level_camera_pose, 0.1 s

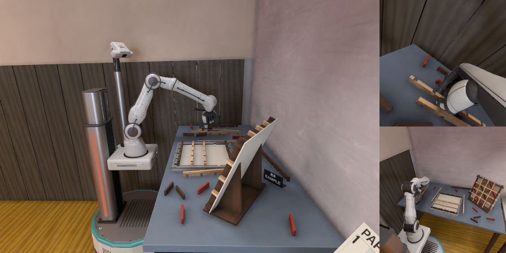R 118 525 1628, 0 100 7, 5 -7 100, 8, tips 21 51 177, 34 80 178, 9 80 178, -14 57 94, -30 55 84. Base. Camera 554, -1 29 96, 100 3 0
R530631657500600507505493600008t500500500i500500500m500500500r500500500l500500500 B500500500

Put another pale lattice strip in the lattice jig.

R530631657500600507505493600000t501514495i498494497m499494496r500500497l501500497
